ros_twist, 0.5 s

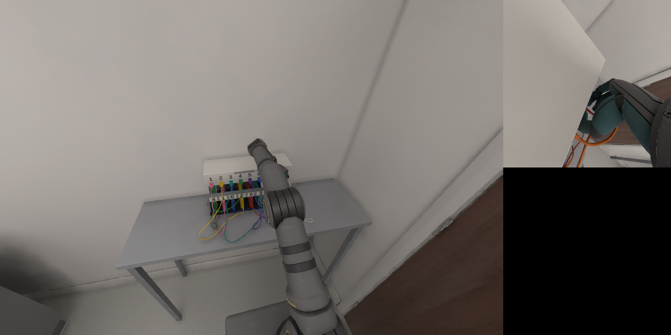R 579 -107 1027, -5 0 -100, -8 -100 0, 5, tips 15 27 90, 15 52 92, 5 36 62. Base. Camera 26 141 1543, 79 -17 -59, -21 -98 0

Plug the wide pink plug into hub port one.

twist: {linear: {x: 0.009, y: 0.004, z: 0.058}, angular: {x: 0.01, y: -0.04, z: 0.02}}
gripper: {position: 0.005}
thumb: {thumb_x: -0.002, thumb_y: 0.000, thumb_z: 0.002}
index: {index_x: -0.002, index_y: -0.001, index_z: 0.000}
middle: {middle_x: 0.000, middle_y: 0.000, middle_z: 0.000}
cmd_vel: {linear: {x: 0.000, y: 0.000}, angular: {z: 0.000}}
